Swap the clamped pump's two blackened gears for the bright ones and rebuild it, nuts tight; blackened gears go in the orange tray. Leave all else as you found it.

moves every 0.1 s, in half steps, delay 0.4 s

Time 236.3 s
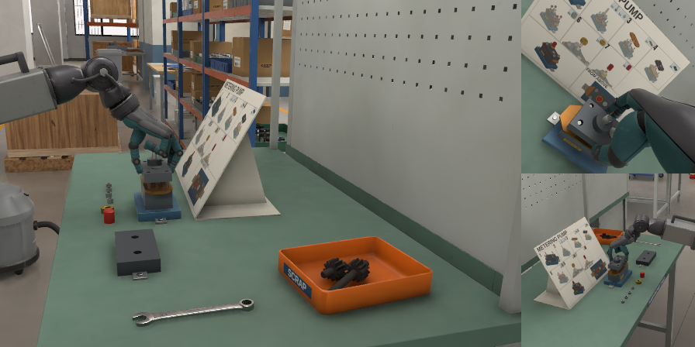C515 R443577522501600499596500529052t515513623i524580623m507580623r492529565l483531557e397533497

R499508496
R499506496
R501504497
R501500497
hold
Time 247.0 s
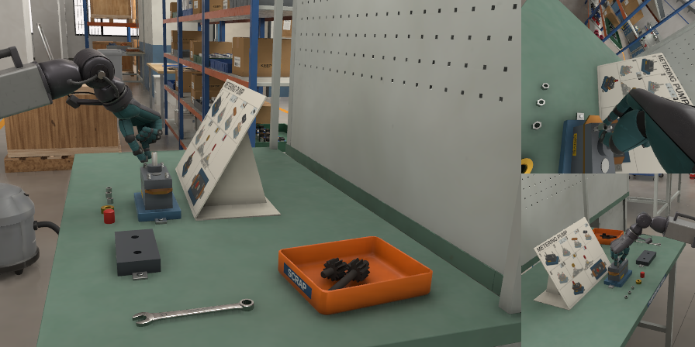C515 R435573531525596491536499593000t515538622i516562622m507533574r492530567l483531560e395530495

R502508499m500500501r499500500
R502508499
R501506497
R501506497
R502506499
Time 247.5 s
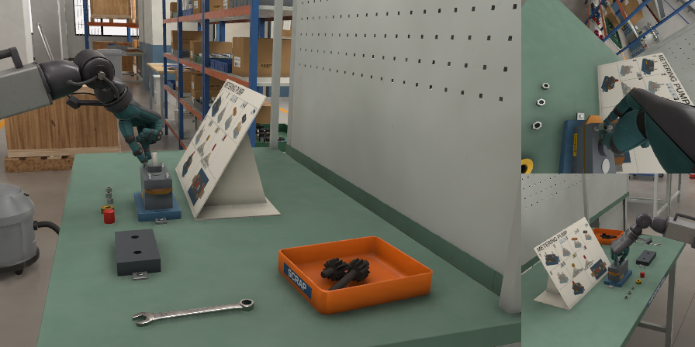C515 R435573531525596491536499593000t515538622i516562622m507533575r492530568l483530561e395531495

R502504499
hold
hold
R502502499t501504499i500498500l500500501
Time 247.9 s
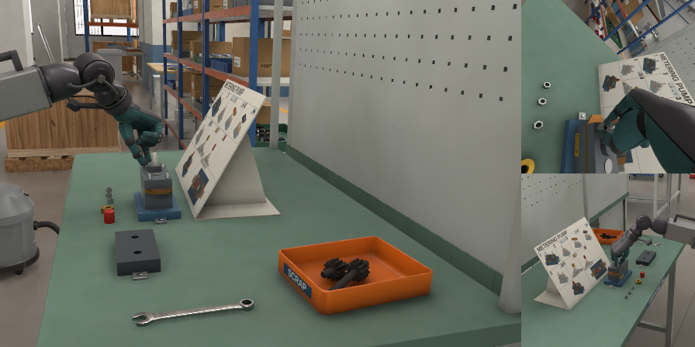C515 R435575531525596491536499593000t514538622i516562622m507533576r492530569l483530561e395532495

Rt501500500i500499500r501500500l501500500
R502502499t500499500i500501500r501500500l501500500
Rt500499500i500501500r499500500l501500500
Rt500499500i500502500r499500500
R501500497
Rt500495500i499505501l500500501
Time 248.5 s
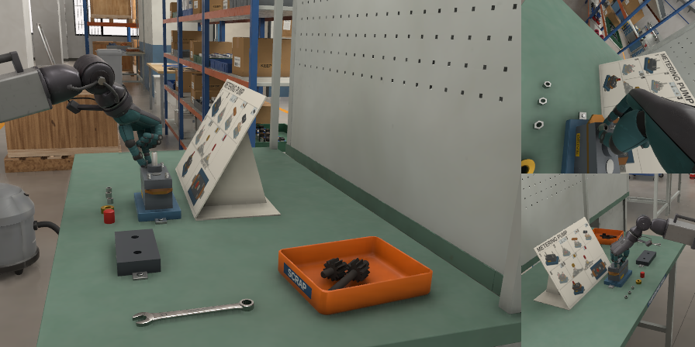C515 R435576531525596491536499593000t514537622i516562622m507533576r492530569l482530561e395533496

Rt500492500m500501503r500501503l500501505
Rt501493499m500502505
Ri500501500m500502506r500501503l500501505
R498500497t501499500m500502505r500501503l500502504
R482502491i500499500r500501503l500502504
R472502483m500501503l500501502
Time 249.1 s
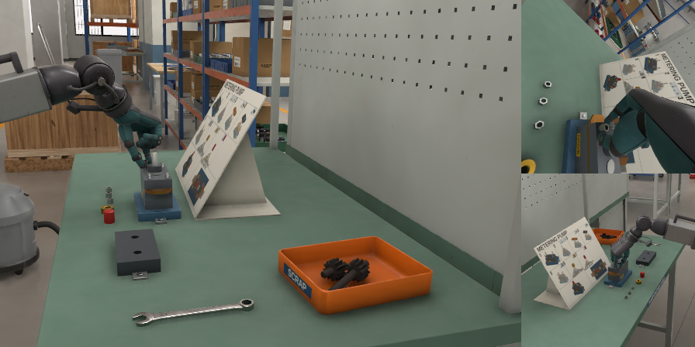C515 R435576531525596491536499593003t514532622i515567623m507533577r492530570l482530562e395533495

R501502476r500500502l500500502
R539502479m500501503
R553502511
R539502541i499493499r500500501l501500502
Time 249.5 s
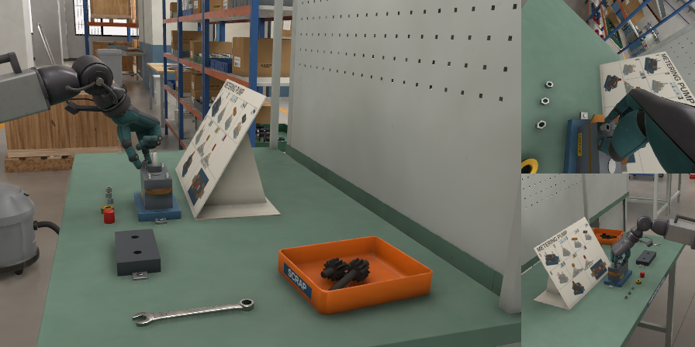C515 R434576531525596491536499593009t515528622i515567623m507535583r492531575l482532567e394533495

R496498548
R461500528i500499500
R452500486t502504499i500501500
R468498452500500500500t506508498
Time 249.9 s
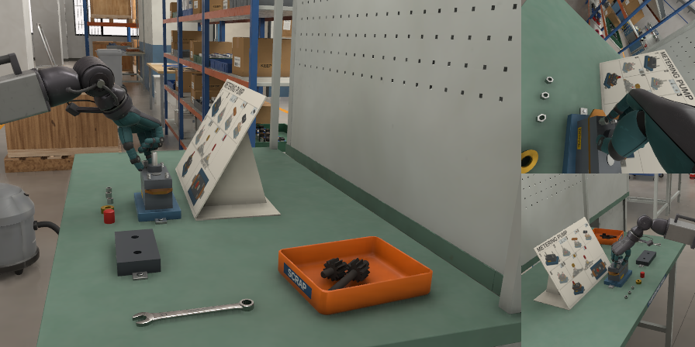C515 R437577529525596491536499593010t515528622i515569623m507536586r492531577l482532569e397534494

R508498447t502503499
R544500468
R553502511
R541502540i499494499
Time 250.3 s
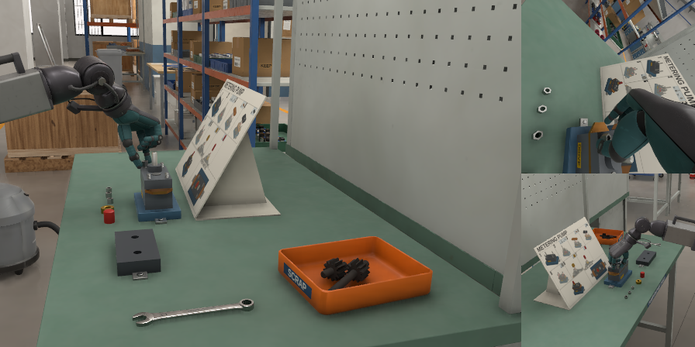C515 R433577534525596491536500593011t514526623i515566623m507537586r492532578l482532571e393534498

R496500548
R461500528
R452500486i500501500
R466498453t505507499
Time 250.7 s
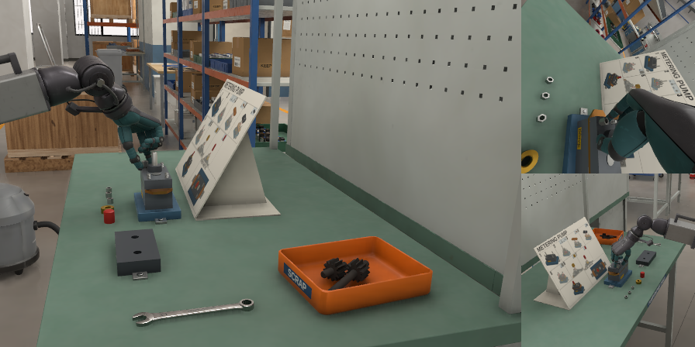C515 R437576529525596491536500593009t515529622i515569623m507537586r492532578l482532571e397533494

R508498447
R544500468t500501500
R553502511i499498500
R539502541i499493499
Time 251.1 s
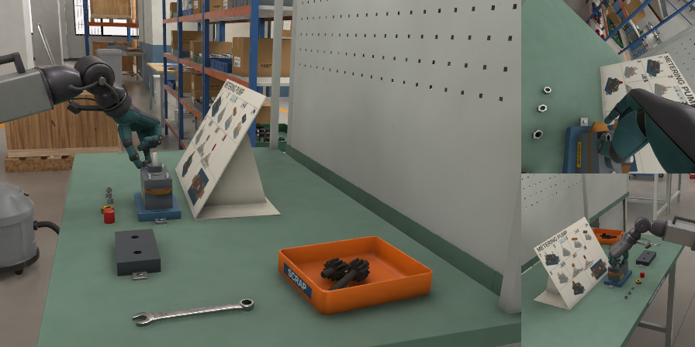C515 R433577534525596490536500593011t514526622i515566622m507537587r492532578l482532571e393533498

R496500548
R461500528i500499500
R452498486i500501500
R466498453t506507499
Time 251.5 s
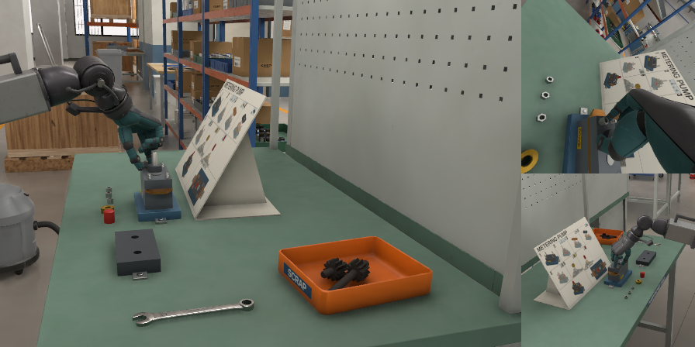C515 R437577529525596491536500593010t515528622i515569623m507537587r492532578l482532571e397533494

R506500448
R544500468t501500500
R553500511i499498500
R539502541
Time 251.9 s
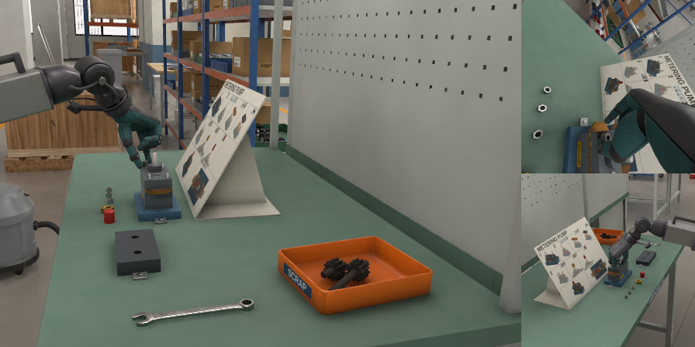C515 R433576534525596490536500593011t513526622i515567623m507537587r492532578l482532571e393533498

R496500548
R461498528t499501500
R452498486
R466500453t505508499
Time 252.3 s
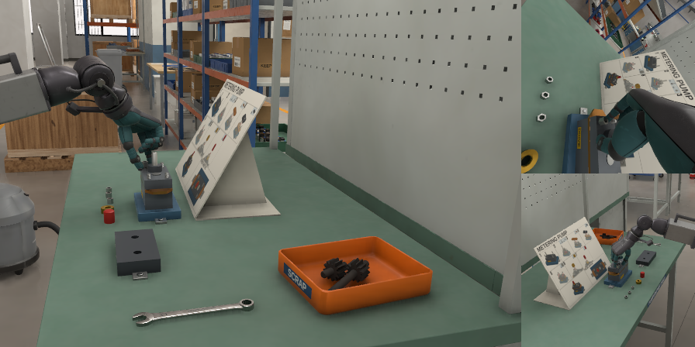C515 R437576529525596491536500593010t515528622i515569623m507537587r492532578l482532571e397533494

R508500447t502503499
R544500468t500501500
R553500511
R539502541i499493499
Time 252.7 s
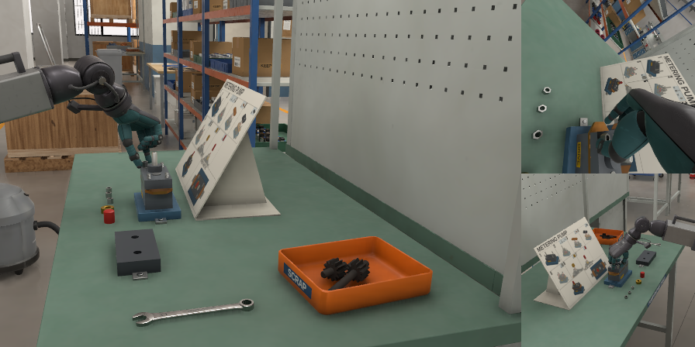C515 R434576535525596490536500593014t512523623i515567623m507537587r492532578l482532571e393533498

R496500548
R461500528
R452500486i500501500
R466498453t506507498
